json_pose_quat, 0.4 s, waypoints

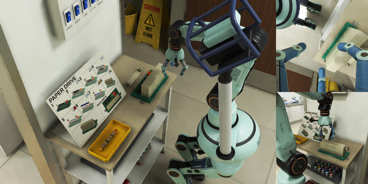R 234 -59 190, 0 0 -100, 99 -17 0, 80, tips 0 -48 146, 41 24 147, -42 24 147. Base. Camera -7 1120 1272, 24 -65 -72, -94 -34 0
{"arm": {"position": [0.234, -0.059, 0.190], "rotation": [0.003, 0.765, 0.644, 0.000], "gripper": 0.080, "thumb": [0.000, -0.048, 0.146], "index": [0.041, 0.024, 0.147], "middle": [-0.042, 0.024, 0.147]}, "base": [0.000, 0.000, 0.000]}

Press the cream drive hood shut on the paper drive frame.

{"arm": {"position": [0.231, -0.059, 0.191], "rotation": [0.000, 0.765, 0.644, -0.003], "gripper": 0.081, "thumb": [0.000, -0.049, 0.147]}}
